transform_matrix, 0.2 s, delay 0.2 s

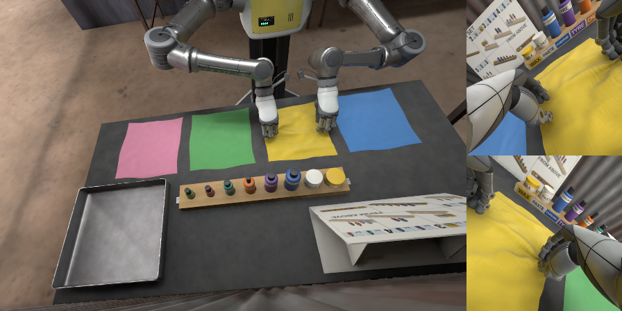R 596 -88 16, 1 0 -100, 100 1 1, 6, tips 18 44 130, 24 64 133, 6 68 134, -11 68 131. L 595 96 17, 2 0 -100, -100 -1 -2, 26, tips 15 -31 134, 25 -72 136, 6 -74 136, -11 -71 132. Base. Camera 1118 -180 759, -50 -8 -86, 6 99 -12
right matrix: -0.010 1.000 0.014 0.596 1.000 0.010 0.004 -0.088 0.004 0.014 -1.000 0.016; gripper: 0.006; thumb: 0.018 0.044 0.130; index: 0.024 0.064 0.133; middle: 0.006 0.068 0.134; ring: -0.011 0.068 0.131
left matrix: 0.007 -1.000 0.019 0.595 -1.000 -0.007 -0.002 0.096 0.002 -0.019 -1.000 0.017; gripper: 0.026; thumb: 0.015 -0.031 0.134; index: 0.025 -0.072 0.136; middle: 0.006 -0.074 0.136; ring: -0.011 -0.071 0.132
base: 0.000 0.000 0.000

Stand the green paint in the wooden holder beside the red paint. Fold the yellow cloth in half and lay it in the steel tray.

right matrix: -0.010 1.000 0.013 0.592 1.000 0.010 0.004 -0.088 0.004 0.013 -1.000 0.016; gripper: 0.000; thumb: 0.017 0.049 0.130; index: 0.024 0.061 0.133; middle: 0.006 0.065 0.134; ring: -0.011 0.064 0.131
left matrix: 0.007 -1.000 0.018 0.590 -1.000 -0.007 -0.001 0.097 0.001 -0.018 -1.000 0.016; gripper: 0.013; thumb: 0.017 -0.037 0.134; index: 0.025 -0.064 0.136; middle: 0.006 -0.065 0.136; ring: -0.011 -0.065 0.132
